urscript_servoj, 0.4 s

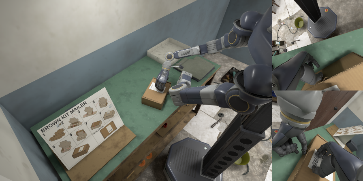R joints 62 47 -97 72 88 -62 -83, 432 -195 917, 1 0 -100, 7 100 0, 35, tips 14 22 124, 21 72 125, 4 72 125, -12 73 121, -28 75 109. L joints -30 51 -92 49 48 -58 -90, 366 -181 874, 73 -11 -68, 69 5 73, 9, tips 15 -30 124, 15 -64 125, 6 -44 74, -9 -40 66, -21 -39 59. Torso joints 785. Base. Camera 294 686 1840, 26 -62 -74, -93 -37 -1
servoj([1.0900, 0.8192, -1.6922, 1.2511, 1.5405, -1.0858, -1.4572]) # right
rq_move(163) # right
set_thumb([0.014, 0.022, 0.124]) # right
set_index([0.021, 0.072, 0.125]) # right
set_middle([0.004, 0.072, 0.125]) # right
set_ring([-0.012, 0.073, 0.121]) # right
set_little([-0.028, 0.075, 0.109]) # right
servoj([-0.5214, 0.8941, -1.6015, 0.8636, 0.8443, -1.0101, -1.5685]) # left
rq_move(231) # left
set_thumb([0.015, -0.030, 0.124]) # left
set_index([0.015, -0.064, 0.125]) # left
set_middle([0.006, -0.044, 0.074]) # left
set_ring([-0.009, -0.040, 0.066]) # left
set_little([-0.021, -0.039, 0.059]) # left
set_torso([0.785])
set_base([0.000, 0.000, 0.0000])

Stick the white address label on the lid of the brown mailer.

servoj([1.0909, 0.8148, -1.6983, 1.2462, 1.5374, -1.0881, -1.4572]) # right
rq_move(153) # right
set_thumb([0.017, 0.021, 0.124]) # right
set_middle([0.004, 0.074, 0.126]) # right
set_ring([-0.012, 0.072, 0.121]) # right
servoj([-0.5232, 0.8943, -1.5998, 0.8592, 0.8468, -1.0087, -1.5723]) # left
rq_move(226) # left
set_thumb([0.015, -0.028, 0.125]) # left
set_ring([-0.010, -0.041, 0.065]) # left
